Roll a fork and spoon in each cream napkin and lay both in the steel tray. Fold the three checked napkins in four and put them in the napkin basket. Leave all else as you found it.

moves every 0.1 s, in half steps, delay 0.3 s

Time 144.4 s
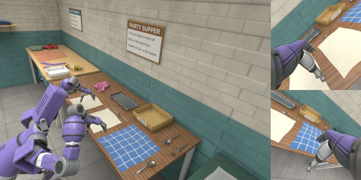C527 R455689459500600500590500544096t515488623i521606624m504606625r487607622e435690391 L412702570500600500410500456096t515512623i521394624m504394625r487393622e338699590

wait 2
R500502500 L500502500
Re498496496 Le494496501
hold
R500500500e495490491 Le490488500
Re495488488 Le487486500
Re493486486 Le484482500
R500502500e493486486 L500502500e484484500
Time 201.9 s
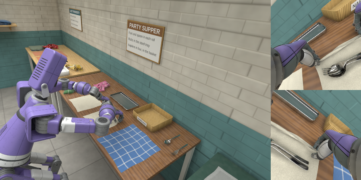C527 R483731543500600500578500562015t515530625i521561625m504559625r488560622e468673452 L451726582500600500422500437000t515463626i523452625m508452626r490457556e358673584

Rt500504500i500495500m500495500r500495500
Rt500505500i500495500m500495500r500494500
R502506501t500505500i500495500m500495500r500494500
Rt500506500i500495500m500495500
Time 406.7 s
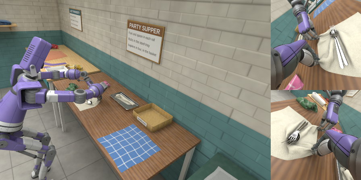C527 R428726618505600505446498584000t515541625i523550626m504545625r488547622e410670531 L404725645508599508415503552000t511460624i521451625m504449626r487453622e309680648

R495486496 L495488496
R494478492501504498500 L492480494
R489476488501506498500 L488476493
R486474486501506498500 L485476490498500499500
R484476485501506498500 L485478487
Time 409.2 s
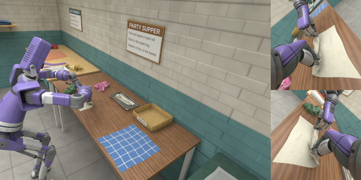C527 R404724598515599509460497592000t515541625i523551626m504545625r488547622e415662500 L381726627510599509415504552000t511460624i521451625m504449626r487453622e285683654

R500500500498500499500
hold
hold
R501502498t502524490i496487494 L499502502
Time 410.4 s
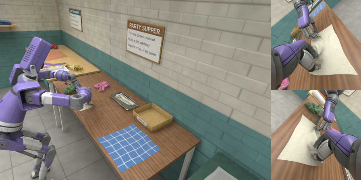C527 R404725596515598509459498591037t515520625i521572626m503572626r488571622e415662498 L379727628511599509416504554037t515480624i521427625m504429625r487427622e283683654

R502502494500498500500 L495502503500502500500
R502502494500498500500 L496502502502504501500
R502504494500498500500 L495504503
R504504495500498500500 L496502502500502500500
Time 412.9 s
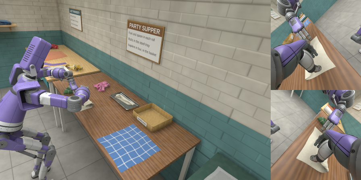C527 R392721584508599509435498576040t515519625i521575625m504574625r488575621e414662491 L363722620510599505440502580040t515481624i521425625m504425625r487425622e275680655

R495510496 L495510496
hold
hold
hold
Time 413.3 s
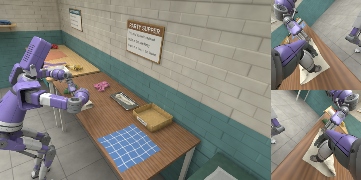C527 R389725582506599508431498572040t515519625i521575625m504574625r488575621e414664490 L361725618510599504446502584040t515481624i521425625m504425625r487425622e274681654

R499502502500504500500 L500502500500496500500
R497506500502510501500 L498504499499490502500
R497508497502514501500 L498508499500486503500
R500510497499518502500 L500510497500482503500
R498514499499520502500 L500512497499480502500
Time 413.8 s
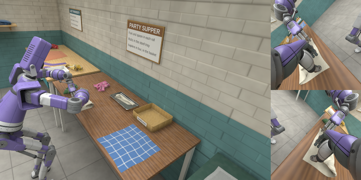C527 R389726582506599508433498574040t515519625i521575625m504574625r488575621e414664490 L361726618510599504443502582040t515481624i521425625m504425625r487425622e273681654

R498516499499518502500 L498514499499482502500e492498501
R498516499500510500500e500498500 L498514499499490502500e496498502
R500512500 L500514500
R500510500 L502512501
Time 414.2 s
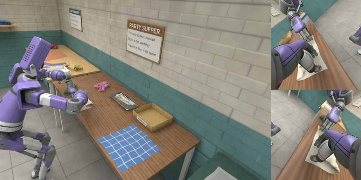C527 R389729581506600507444498583040t515519625i521575625m504574625r488575621e413665488 L360728618507600505433501574040t515481624i521425625m504425625r487425622e272681654

R500508500 L500508500
L500504500
R500502500
hold
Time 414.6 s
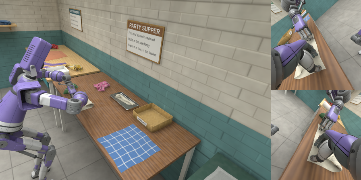C527 R389731581506600507445497583040t515519625i521575625m504574625r488575621e413665489 L360731618507600505431501573040t515481624i521425625m504425625r487425622e272682654

hold
R500502500 L500502500
R500504500 L500504500
R500506500 L500506500
L500508500
R502506501 L500510500
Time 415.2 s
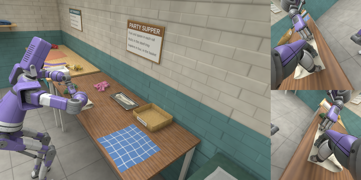C527 R389731581506600507445498583040t515519624i521575625m504574625r488575621e413665489 L360731618507600505431501573040t515481624i521425625m504425625r487425622e272682654

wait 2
Rt500503500i500498500m500497500r500498500 Lt500497500i500502500m500503500r500503500
R500506503t500505500i500496500m500495500r500496500 L501508498t500495500i500504500m500505500r500506500
R498506506i500496500m500495500r500496500 L504508498m500505500
R496506507t500506500i500496500m500495500r500496500 L505508497i500504500m500505500r500506500
R496506507t500506500i500496500m500495500r500496500 L504508495t501496500i500504500m500505500r500506500
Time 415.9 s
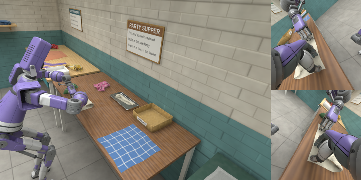C527 R389731581507600507445498583039t515519624i521574625m504572625r488574621e413665489 L360731617507600505431501573039t515481624i521426625m504427625r487427622e272682654

R495506506t500506500i500496500m500495500r500496500 L505508494i500504500m500505500r500506500
R495506506t501507499i500496500m500495500r500496500 L505508494t501495500i500504500m500505500r500506500
R495508506t501508499i500496500m500495500r500496500 L505508494t501495500i500504500m500505500r500506500
R496506507i500496500m500495500r500496500 L505508494t501494500i500504500m500505500r500506500
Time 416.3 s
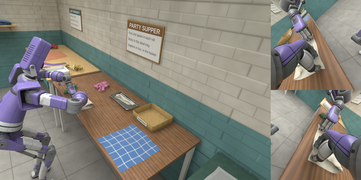C527 R388731582507600507445498583031t514521625i521568625m504566625r488568621e414665491 L361731617507600505431501573031t514478624i521431625m504434625r487435622e273683654

R496506507t501506500i500496500m500495500r500496500 L505508494t501494500i500504501m500506500r500506500
R496506507t501505500i500496500m500495500r500496500 L505508494t501493500i500504501m500506500r500506500
R496506507t501506500i500496500m500495500r500496500 L505508494t501492500i500505500m500506500r500506500
R496508507t501507500i500496500m500495500r499496500 L505508497t501493500i500505500m500506500r500506499
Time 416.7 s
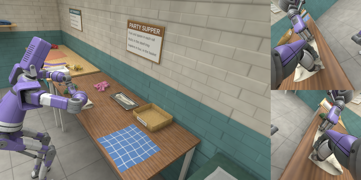C527 R387731584507600507445498583020t514526624i521563625m504559625r488563621e414665492 L362731616507600505431501573024t514477625i521437625m504440626r487443622e274683654

R496508507t501507500i500496500m500494500r499496500 L505508497t501492500i500505500m500506500r500506499
R495508506t501509499i500495500m500494500r500496500 L505508494t501491499i500505500m500506499
Rt501510499i500495500m500494500r500496500 Lt501490499i500506500m500505499
R497506503t501509499i500495500r500496500 L501506498t501491499i500506499
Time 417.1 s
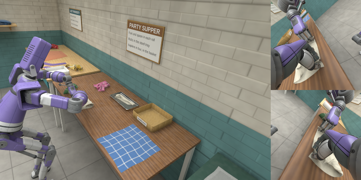C527 R386731585507600507445498583012t514528625i521558625m504553626r487558621e414665493 L363731615507600505431501573011t514471625i521444626m504448626r487450622e276683654

Rt502508500i500495500r500496500 Lt500493500i500505499m500501500
Rt501507499i500494499r500495500 Lt500493500i500504499
Rt501509499r500495500 L500508500t501493498m500502499
Rt501510499i500496499r500496500 Lt502484494i499510496m501505497
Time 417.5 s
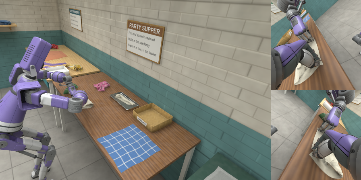C527 R386731586507600507445498583000t514536625i521552626m504547626r487553621e414665494 L364731614507600505431501573000t515464625i521450626m504453625r487453621e276684654

Rt502509497m501497498 Lt503476490i498514494m501507496
Rt503518494i499491497m501495497 Lt503474489i498515493m501508496
Rt504526489i498487494m501492495 Li498515494
R502504501t504528489i498486494 L502504501
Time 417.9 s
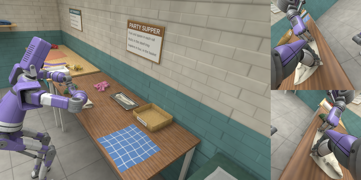C527 R386731586507600507445498583000t514537626i522550625m504548627r487547621e414665494 L364731614507600505431501573000t514463625i522450626m504452625r487453621e276684654

R502500501 L502500501t503475490
R502492501 L502492501i495513494
R503482503499502502500 L503482503
R505476504 L503476503i493510495
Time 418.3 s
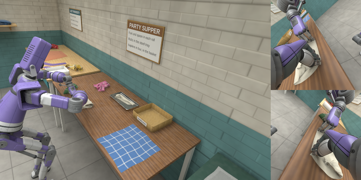C527 R386731586506600507445498583000t513539625i518550625m504548626r487547621e414665494 L364731614507600505431501573000t515462625i526452625m505452626r487453621e276684654

R506474505 L506474505
R509476505 L508474506i495512495
R512476507 L509474508i499515494
R512478510 L511476509
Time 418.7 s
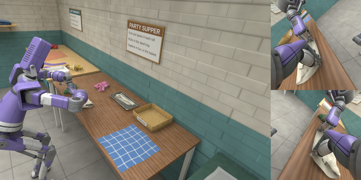C527 R386727586506600506445498584000t513538625i517550625m504548626r487547621e414664494 L365727614507600505432501573000t513460625i522451625m504452626r487453621e277682654

R511480512 L512480510
R512484510 L511486509
R511490506 L508490506
R506494505 L506494505
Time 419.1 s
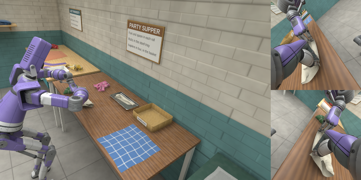C527 R389722588506600506445498584000t513538625i517550625m504548626r487547621e414662495 L367722616507600505431501573000t511461625i517450625m504451627r487453621e279681655

hold
hold
hold
R503494503 L503494503
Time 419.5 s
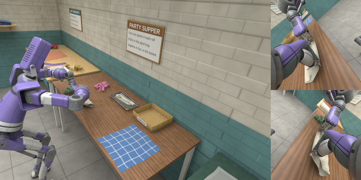C527 R391720589506600506445498584000t513538625i517550625m504548626r487547621e415662496 L368720617507600505431501573000t512461625i517450625m504451627r487453621e280680655

R509486508 L508486506500498500500
R515480513 L514480511
R520476514499502502500 L519476515
R521476515e501484514 L522476518500498500500
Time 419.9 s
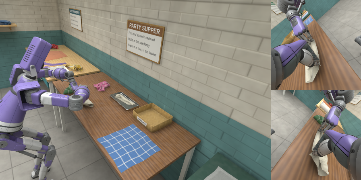C527 R392719590506600506445498584000t513538625i517550625m504548626r487547621e415661496 L369719618507600505431501573000t512461625i517450625m504451627r487453621e281680655

R524478517 L525478520
R526484522499502502500 L526482522497498500500
R529488524 L528486523499496502500
R529492524499504502500 L529488524499496502500
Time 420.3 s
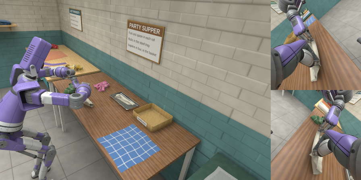C527 R396714593505600506446498584000t513538625i517550625m504548626r487547621e415659499 L374714621507600504430502572000t512461625i517450625m504451627r487453621e285678655

R529492524 L532490524499496502500
R529494524500504500500 L533494527499496502500e528490497
R529500521500504500500 L531498525500496500500
R529504521500504500500 L531502525500496500500
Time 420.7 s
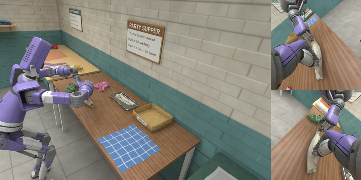C527 R402712598504600505448498585000t513538625i517550625m504548626r487547621e415659503 L380711626505600503429502570000t512461625i517450625m504451627r487453621e291677654

R531510522500504500500 L529510524500496500500
R528516523500504500500 L529516524501496498500
R528520520500504500500 L528520523501496498500
R524520517e498504522 L526522522
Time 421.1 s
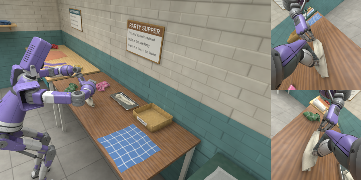C527 R408712603504600505450498587000t513538625i517550625m504548626r487547621e415660508 L386712632505600502427502568000t512461625i517450625m504451627r487453621e296676653

R524522517500504500500 L526524522500496500500
R522524518 L525528520500496500500
R520526516501504498500 L523530519500496500500
R519526515501506498500 L522530518503496500500
